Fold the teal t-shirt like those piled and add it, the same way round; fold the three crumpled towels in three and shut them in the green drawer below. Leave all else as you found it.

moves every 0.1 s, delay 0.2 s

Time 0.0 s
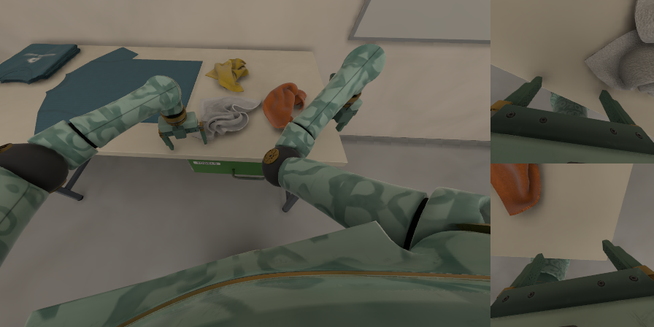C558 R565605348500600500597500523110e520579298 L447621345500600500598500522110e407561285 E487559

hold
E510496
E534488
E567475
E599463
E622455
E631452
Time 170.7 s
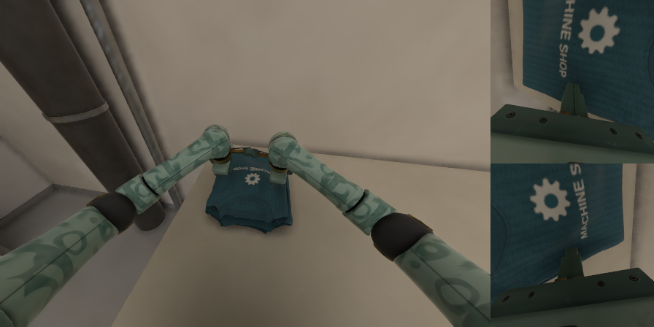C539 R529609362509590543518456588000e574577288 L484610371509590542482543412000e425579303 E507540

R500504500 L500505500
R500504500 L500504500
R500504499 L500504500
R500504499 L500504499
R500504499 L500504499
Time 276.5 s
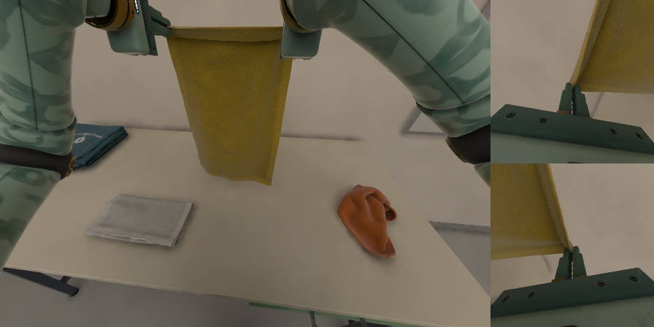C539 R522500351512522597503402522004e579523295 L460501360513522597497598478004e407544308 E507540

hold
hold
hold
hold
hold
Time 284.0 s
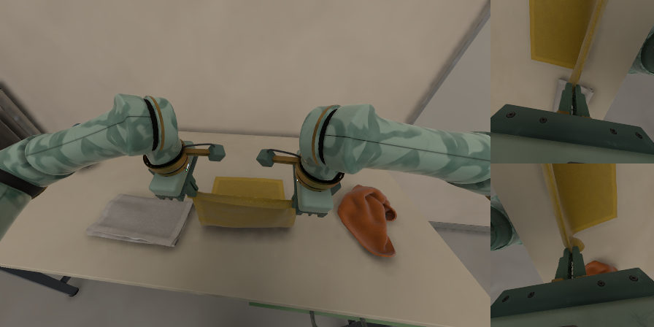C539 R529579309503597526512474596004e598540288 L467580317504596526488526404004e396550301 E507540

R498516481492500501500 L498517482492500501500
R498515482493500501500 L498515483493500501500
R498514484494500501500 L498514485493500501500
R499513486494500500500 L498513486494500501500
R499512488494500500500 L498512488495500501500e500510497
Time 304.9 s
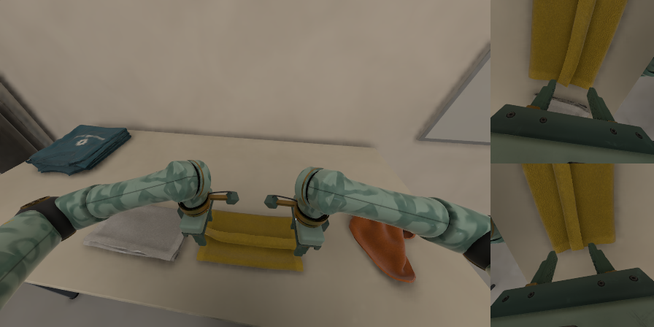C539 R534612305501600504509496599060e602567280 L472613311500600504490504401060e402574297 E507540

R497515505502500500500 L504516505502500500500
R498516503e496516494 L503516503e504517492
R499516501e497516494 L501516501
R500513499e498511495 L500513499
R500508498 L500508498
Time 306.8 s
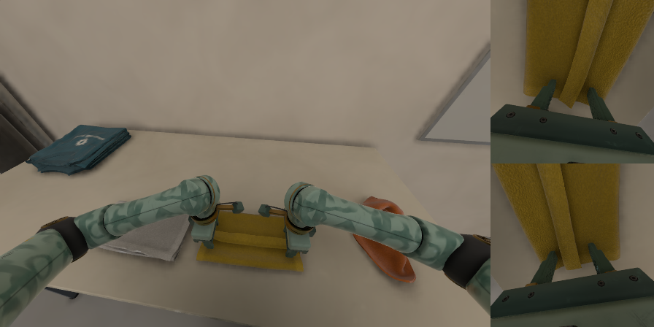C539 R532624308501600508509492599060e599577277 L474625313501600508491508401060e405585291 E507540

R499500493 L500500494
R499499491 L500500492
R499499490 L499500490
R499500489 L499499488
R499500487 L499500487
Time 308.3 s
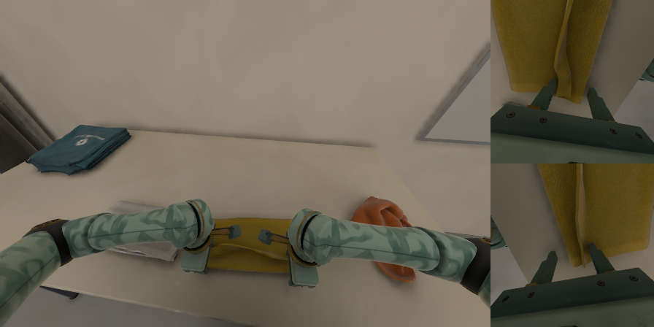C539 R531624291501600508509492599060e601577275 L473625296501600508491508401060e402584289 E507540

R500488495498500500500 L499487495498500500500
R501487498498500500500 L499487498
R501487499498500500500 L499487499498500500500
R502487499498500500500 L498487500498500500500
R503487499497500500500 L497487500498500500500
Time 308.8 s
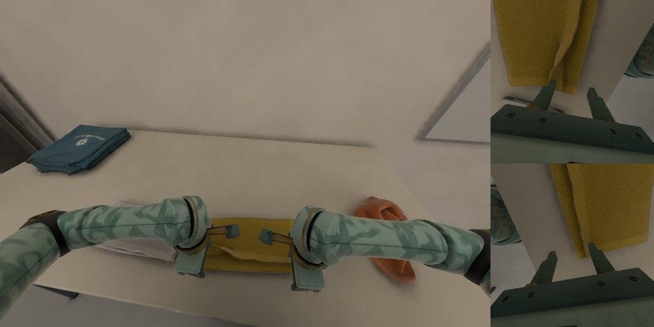C539 R531618288501600505509495599060e602574277 L472619294501600505491505401060e401580292 E507540

R503487500 L497487501498500500500
R504487501498500500500 L497487502498500501500
R504489501 L497489502
R503491502499500500500 L497491501499500500500
R502493501 L497493501
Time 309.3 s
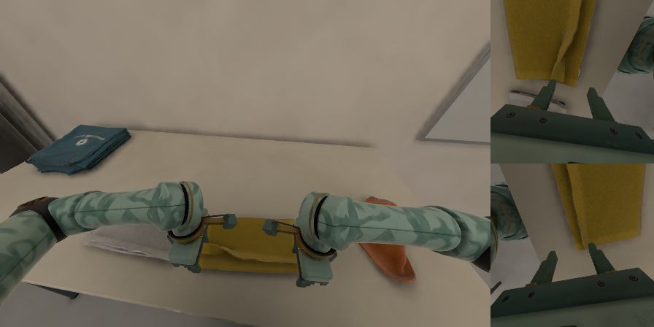C539 R532612288500600502509498600060e603567280 L471612294501600501491502400060e400573296 E507540

R502495501499500500500 L498495501499500500500
L499497501
hold
hold
hold
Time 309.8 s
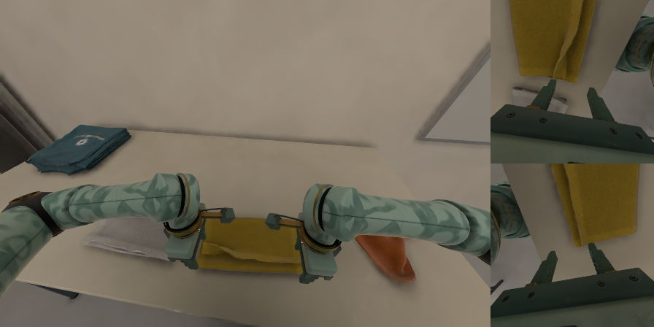C539 R533609289500600500510500600060e604564280 L470609295500600500491500400060e399570297 E507540

R500499499 L501500501499500500500
L501500503497500500500
L502500506496500500500
L502500508495500500500e504503501
L503501509493499501500e506503502
L503503510492499501500
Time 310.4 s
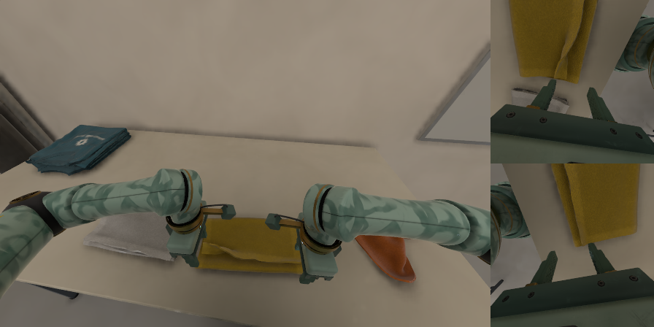C539 R533608289500600500509500600060e604564280 L470609297500600496491496401060e399570297 E507540

L503504510493499501500
L502504508493499500500
L501504506492500500500
L501505505492500501500
L501507504493500501500
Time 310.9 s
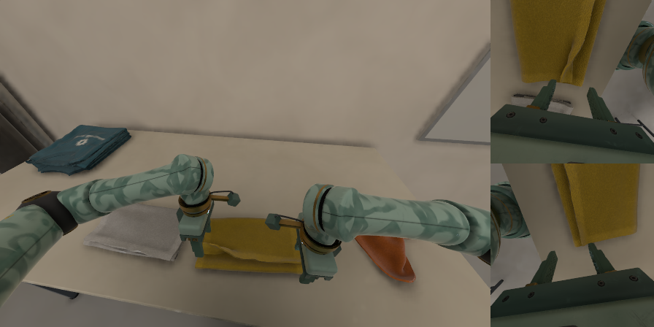C539 R533609289500600500509500600060e604564280 L472611301499599484492484402060e402571298 E507540

L501509503493500500500
L500511502492500500500
L500512502492499501500
L500514497494500501500
L500514493496500500500
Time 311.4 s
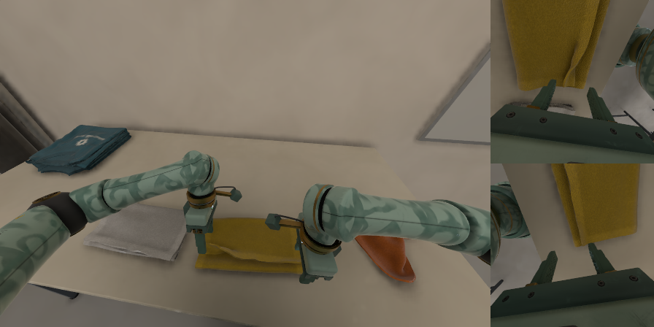C539 R533609289500600500509500600060e604564280 L472616304498595467492467406060e405573299 E507540

L499508489
L499503486500500500500
L499500488
L499499491e498504497
L499499495
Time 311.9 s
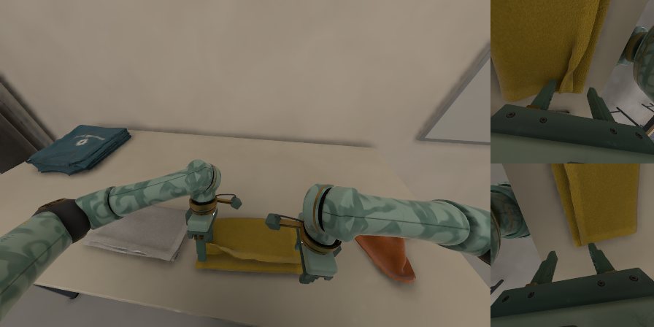C539 R533609289500600500509500600060e604564280 L472621301497592461493461408060e405577297 E507540

hold
hold
L500500498
L500500497
L500499496
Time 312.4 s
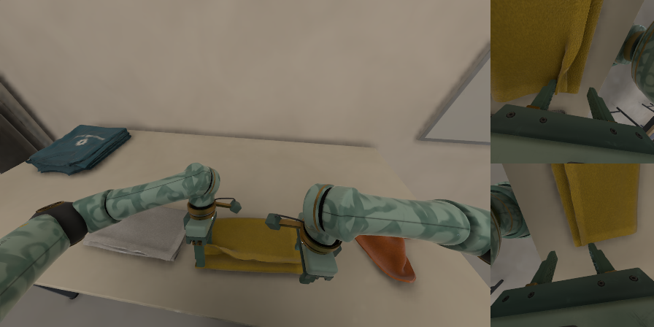C539 R533608289500600500509500600060e604564280 L471621298497592461493461408060e405578296 E507540

L500498495
L500497494501500500500
L499497494502500500500
L499496493503500500500
L500495493503500500500
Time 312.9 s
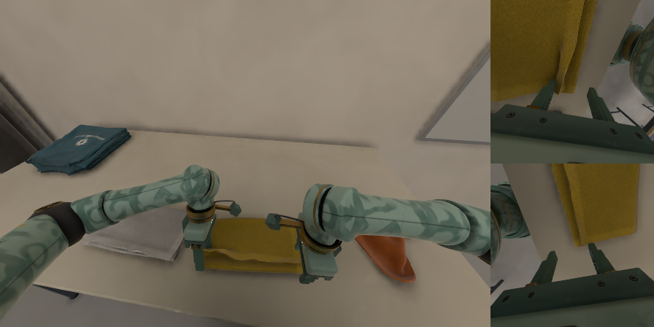C539 R533608289500600500509500600060e604564280 L471620295497593462493462408060e404577296 E507540

L500495493503500500500
L500496494503500500500
L499498494504500500500
L499499493504500500500
L499500492503500500500
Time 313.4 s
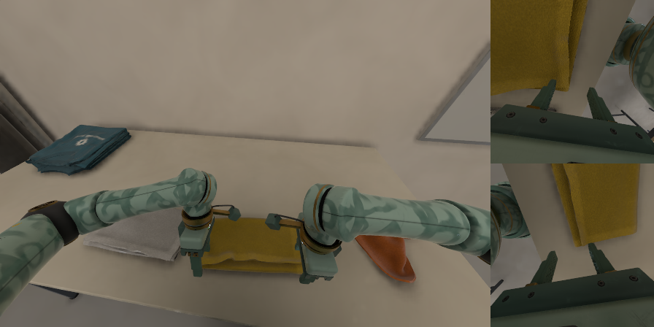C539 R533608289500600500509500600060e604564280 L471618292497595468493468406060e402576296 E507540

L500501492502500500500
L500502491503500499500
L499503491503500499500
L499503490503500500500
L499502490503500500500
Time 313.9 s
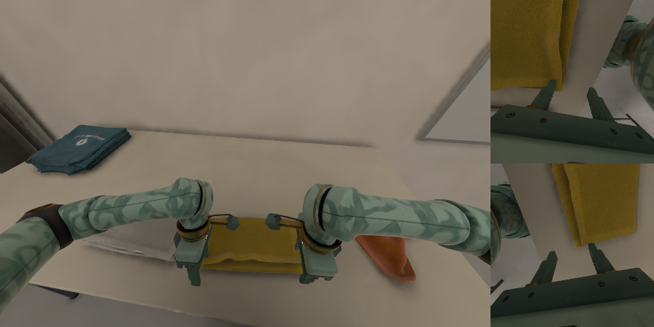C539 R533608289500600500509500600060e604564280 L471619287498597474493474404060e401577294 E507540

L499501491503500500500
L499501492503500500500
L499500494503500500500
L499498496503500500500e500503498
L499496498503500500500
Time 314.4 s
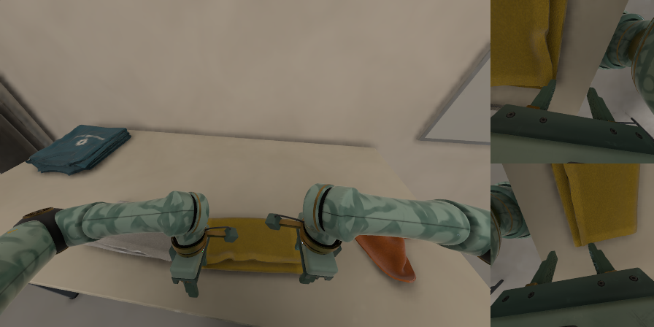C539 R533608289500600500509500600060e604564280 L470620283498598479493479403060e400578293 E507540

L500494498503500500500
L499492499503500500500
L499490499503500500500
L499490500503500500500
L499490500
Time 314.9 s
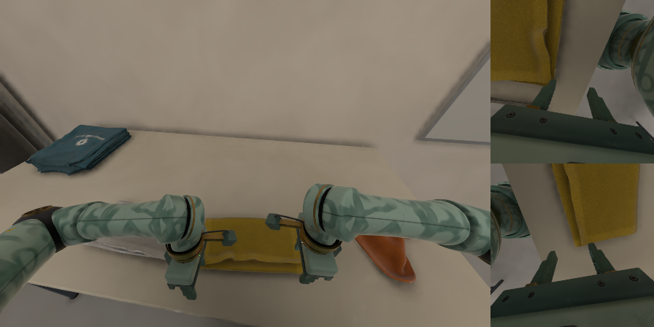C539 R533608289500600500509500600060e604564280 L470617282499599485493485401060e400578293 E507540

L499490500502500500500
L499491500
L499493499501500500500
L499495500501500500500
L500497500
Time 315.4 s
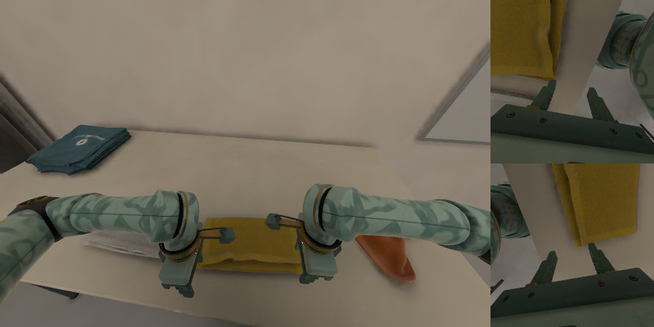C539 R533608289500600500509500600060e604564280 L469612282499599489493489401060e400573296 E507540

hold
hold
hold
R504497503500500500492 L499497505500501500492
R509495507 L498494513501501499500
R514491513500501500492 L496489523502501499492
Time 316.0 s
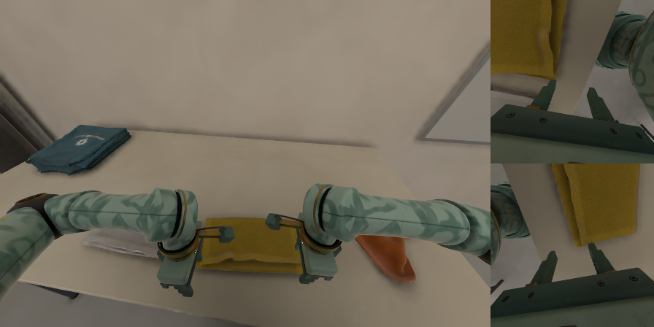C539 R533608289500600500509500600060e604564280 L469611282499599490493490401060e400572296 E507540

R519488517e513494491 L494486529502501500500e494490500
R521487518500501500500 L494485533502501500500
R522488518 L495485533503501500500
R522487519501501500500 L494485533503501500500
R521487519 L494484533503501499500
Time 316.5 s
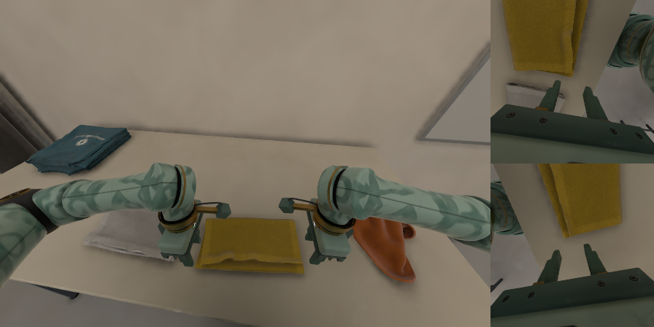C539 R540604295500600500510500599044e610561276 L467606293499600492491492401044e397567297 E507540

R521487518500501500500 L494484533502501499500
R521486518 L494485533503501500500e502494504
R522487518500501500500 L494485533503502500500e503495504
R521487518 L495485532e503494504
R516490514 L495488524502501500500
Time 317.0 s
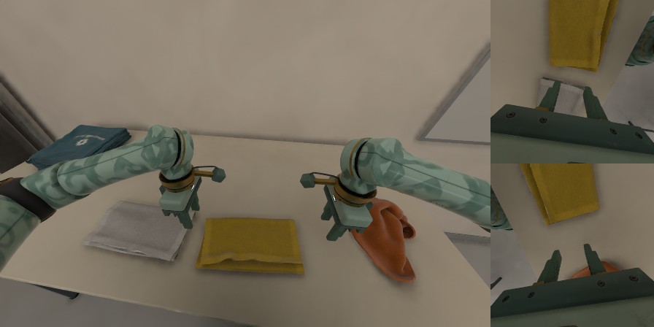C539 R552597305500600500512500599044e616556272 L464598312500600496489496401044e396562298 E507540

R511493509 L497492516
R505496504 L498496508502500500500
hold
hold
L500500499500500500500
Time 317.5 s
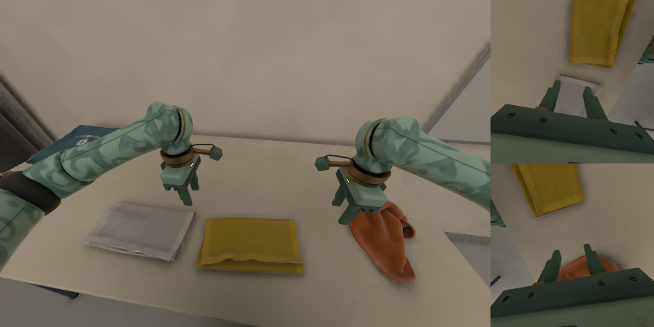C539 R561592312499600500513500599044e618553270 L462592325500600500487500401044e398559300 E507540

hold
B500496500
B500488500
B500480499
R503500499500501500500 B500472499
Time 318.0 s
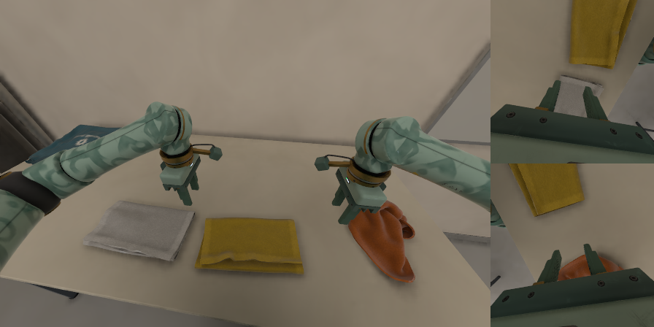C539 R561592312500600500513500599044e618553270 L462592325500600500487500401044e398559300 E507540

B500464499
B501458499
B501452499
B500447498
B500443498
